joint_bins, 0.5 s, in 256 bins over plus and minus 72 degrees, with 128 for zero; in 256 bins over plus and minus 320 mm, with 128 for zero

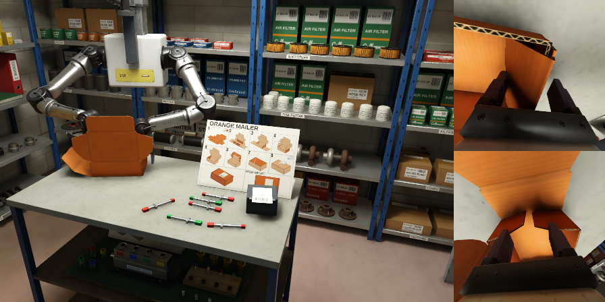R joints 57 33 -82 102 61 -86 -29, 469 -123 90, 0 0 -100, -99 -11 0, 64. L joints 54 31 -86 101 57 -81 77, 440 108 45, 0 0 -100, -9 100 0, 73. Torso joints 481. Base. Camera 1986 533 759, -92 -1 -39, -2 100 2

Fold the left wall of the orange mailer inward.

128 128 128 128 128 128 128 176 128 128 128 128 128 128 128 34 128 128 128 128
